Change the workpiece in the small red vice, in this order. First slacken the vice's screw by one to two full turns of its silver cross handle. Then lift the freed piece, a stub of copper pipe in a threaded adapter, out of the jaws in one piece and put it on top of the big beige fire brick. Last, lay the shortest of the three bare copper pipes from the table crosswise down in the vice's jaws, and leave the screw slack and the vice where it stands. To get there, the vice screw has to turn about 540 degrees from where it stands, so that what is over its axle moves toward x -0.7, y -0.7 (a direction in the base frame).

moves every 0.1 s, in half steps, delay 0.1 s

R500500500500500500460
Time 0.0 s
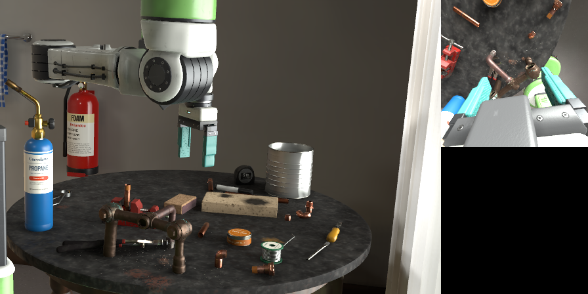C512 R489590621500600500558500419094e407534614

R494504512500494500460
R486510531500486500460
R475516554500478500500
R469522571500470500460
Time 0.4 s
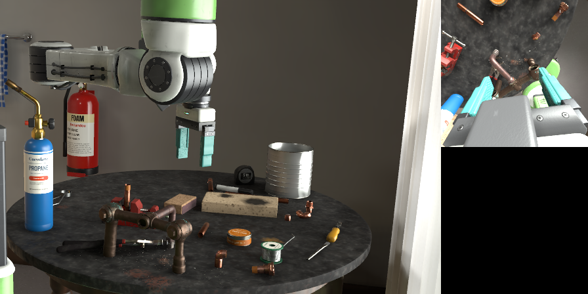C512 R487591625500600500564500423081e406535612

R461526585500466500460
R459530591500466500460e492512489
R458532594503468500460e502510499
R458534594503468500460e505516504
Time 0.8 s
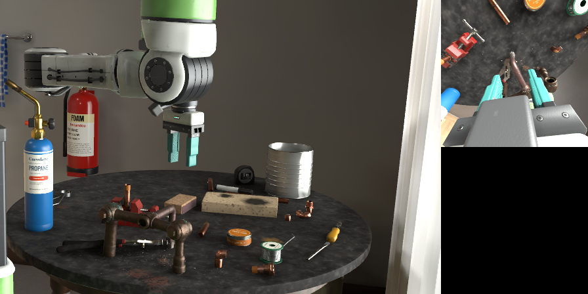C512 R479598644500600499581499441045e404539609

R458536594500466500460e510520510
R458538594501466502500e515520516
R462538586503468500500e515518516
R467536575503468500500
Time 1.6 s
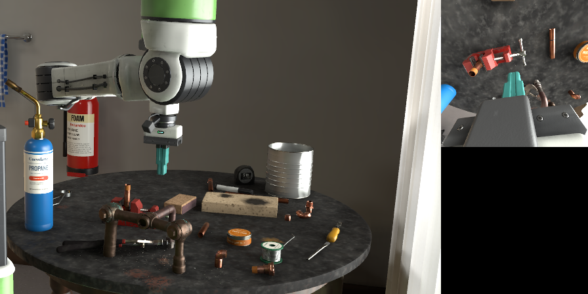C512 R464613675500600499598500482000e409547614

hold
hold
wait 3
R503498500
hold
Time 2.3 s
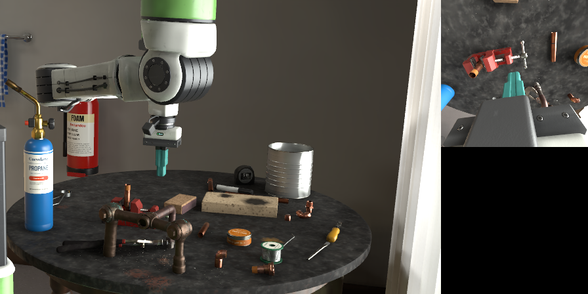C512 R464614676500600500599500484000e409548614

hold
R500502497
R508520487
R516542475
R523564468e502530493
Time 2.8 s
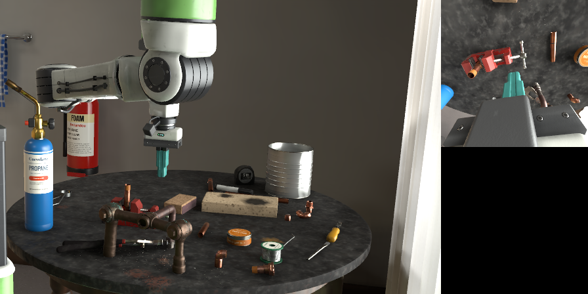C512 R465615675500600500599500484000e409549614

R525578466
R519580476
R512574483
R506564491
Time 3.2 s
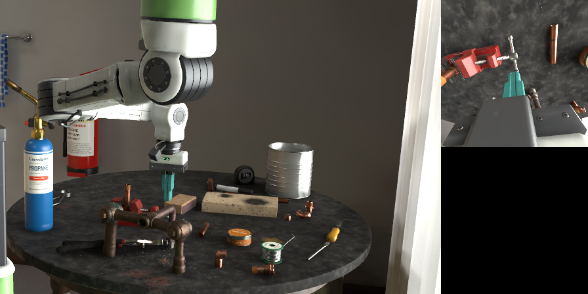C512 R470631668500600500599500484000e411557613

R502558499
R500554503
R501544502
R500492497e498490504
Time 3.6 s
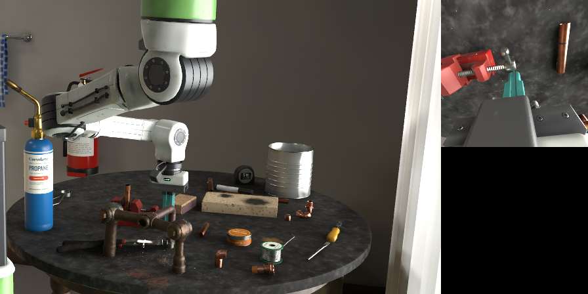C512 R471644668500600500599500484000e413565612

R500434497
R500406507
R504410522
R511438557
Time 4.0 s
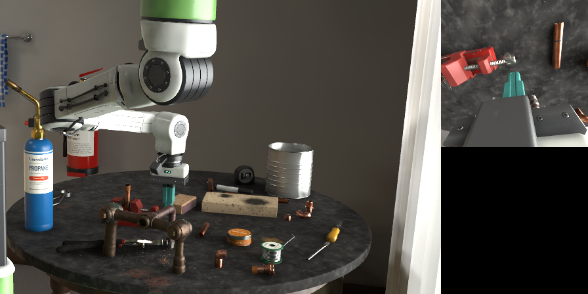C512 R471635668501600500599500484000e411560612

R515470586e546476558
R516502588
R511524572
R505542534
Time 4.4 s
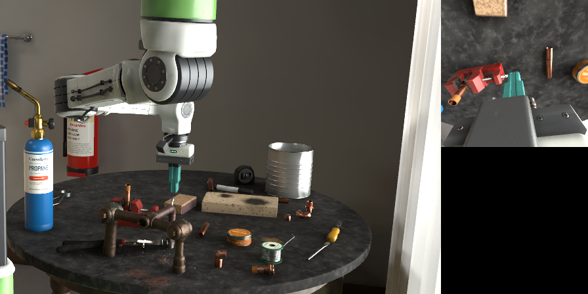C512 R474627683500600500599499484000e419555622

R499544496
R494524469
R492500456
R490490447
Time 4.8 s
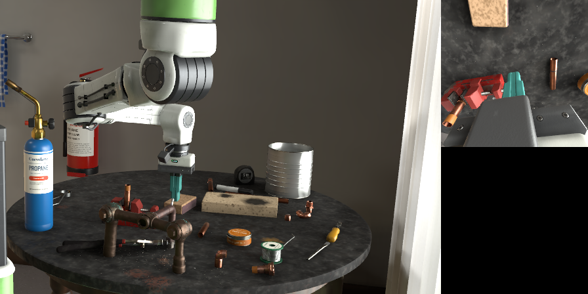C512 R474634686500600500599499484000e421559623

R491492442e464492469
R490506440
R491520444
R494540459
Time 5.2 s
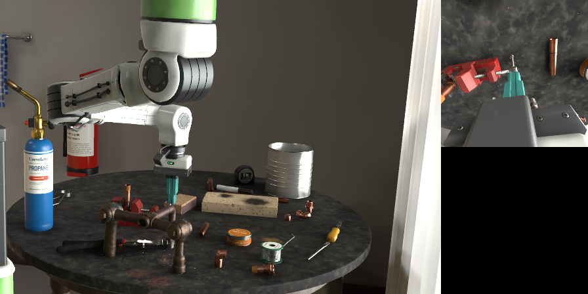C512 R472633673500600501599500484000e414559616

R498554477
R500560493
R501548502
R500496500
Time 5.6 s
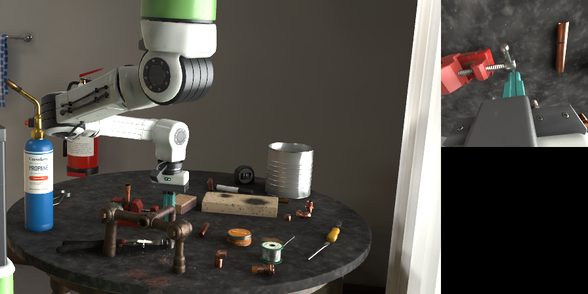C512 R471644667501600500599499484000e413565612

R500436497e486460505
R500404507
R504410525
R511438557
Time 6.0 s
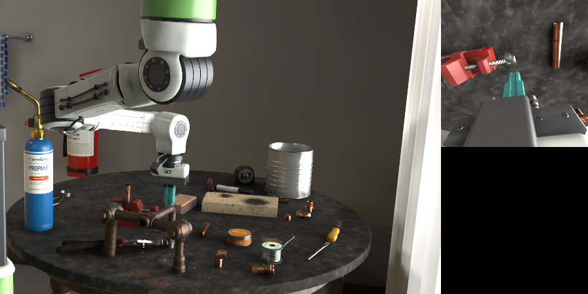C512 R471635668500600500599500484000e411559613

R515470586
R516502588
R511524572
R505542534e528512521
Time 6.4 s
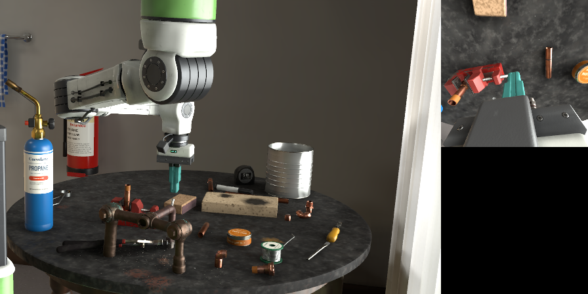C512 R474627683500600500599499484000e419556622

R500544497e506518498
R494524469e484512482
R493500455
R490490447
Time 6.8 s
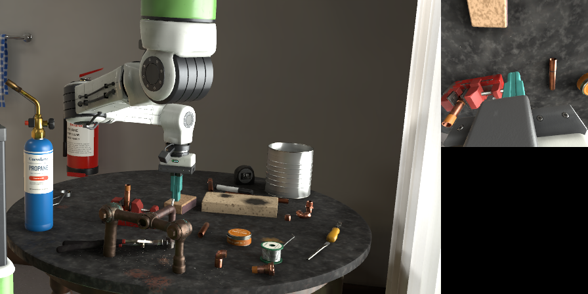C512 R474634685500600500599499484000e421559623

R491492442
R490506440
R491520444
R494540459498500501500
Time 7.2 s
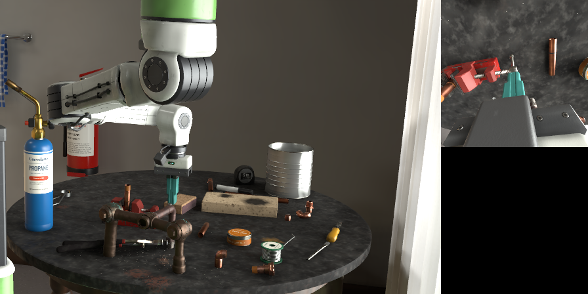C512 R472633673500600501599500484000e414559616

R498554477
R500560493
R501548502e511520502
R500494500e497490502
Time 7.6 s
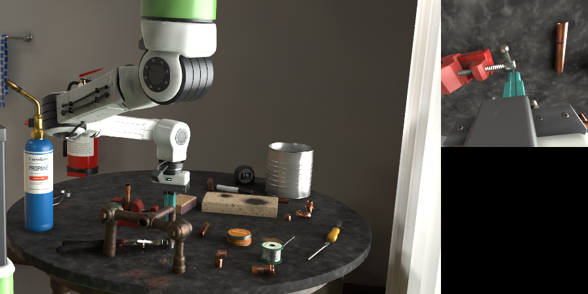C512 R471642667500600500599500484000e413565612

R499436498e484464502
R500406507e486452508
R505410524e497452520
R511438557
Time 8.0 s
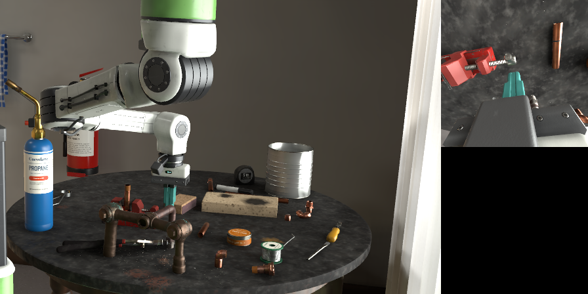C512 R471635668500600500599500484000e412560613

R515470586
R516502588
R511524572
R505540534
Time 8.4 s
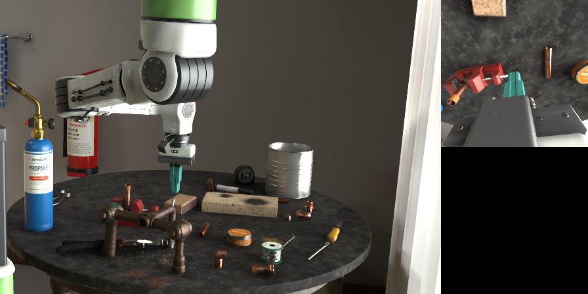C512 R474627683500600499599500484000e419555623

R500544497
R494526469e483512480
R493502455e468494474
R490488447e465494471
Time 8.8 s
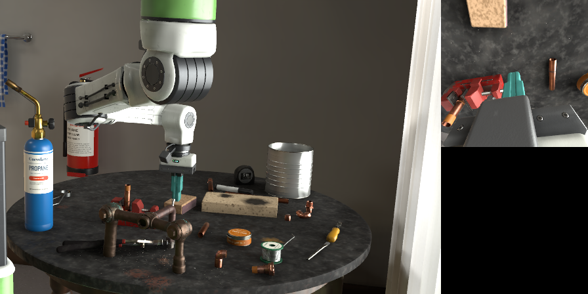C512 R475634686500600499599500484000e422559623

R491492442e463500465
R490506440e468506464
R491518444e472510466
R494528459
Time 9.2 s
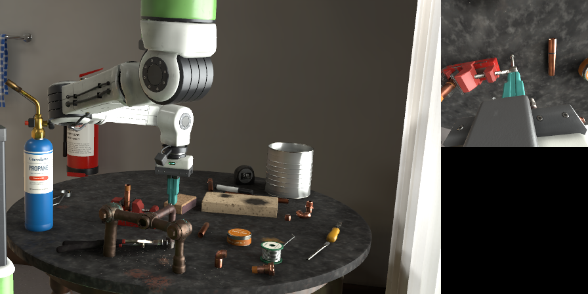C512 R473634673500600500599500484000e414559616

R498530477
R498520491
hold
hold
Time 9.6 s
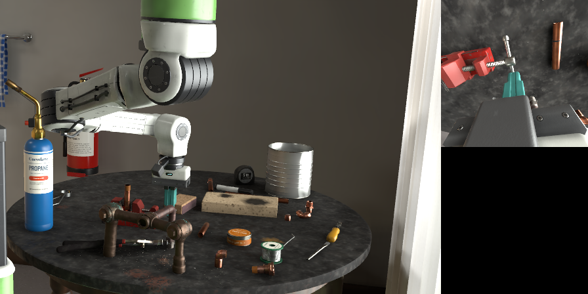C512 R472639667500600500599500484000e412562612

hold
R500480500500500500532
R498458501
R491446504
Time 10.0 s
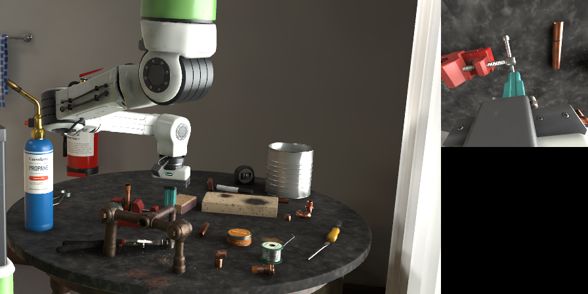C512 R472638667500600500599500484000e412561613

R479442508
R456442521506500498500e474462482
R431446532513500498500e462460466
R417456540516500498500
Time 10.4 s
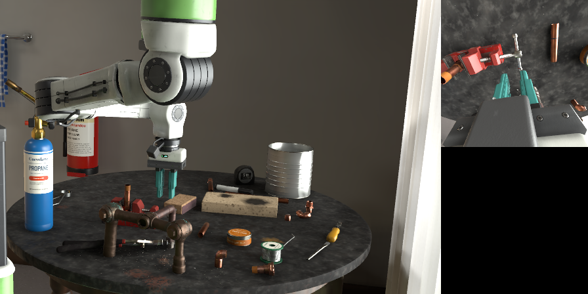C512 R467626669500600502599500484026e408554611

R416466541513500498500
R422478536513500498500
R433488531516500498500
R451496525516500498500
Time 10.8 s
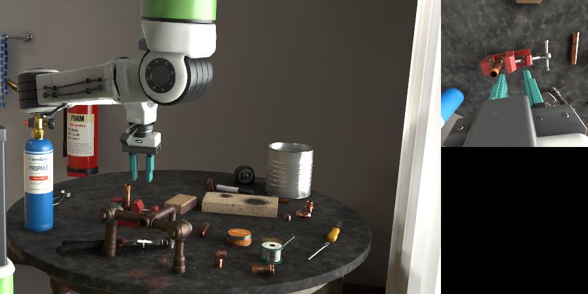C512 R449618678502599512599500484032e401550603

R466500518514500499500
R484502509509500498500
R495502504
hold
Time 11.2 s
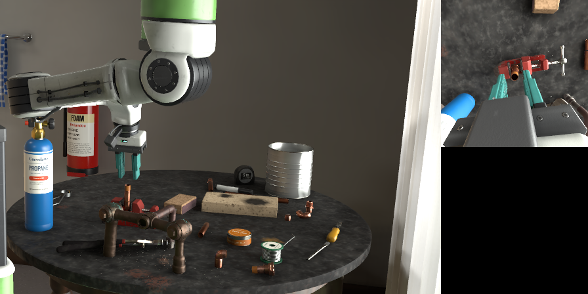C512 R441618681503598521599500484032e399552597

hold
R500522500e502506499
R500544500e504516499
R500552500
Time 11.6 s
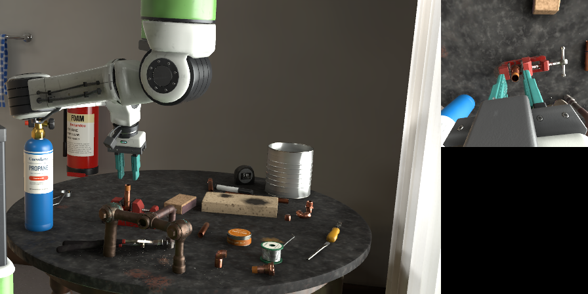C512 R441618682504597522599500484032e399553597

R499548498
R499534498
R500520500
R500510500
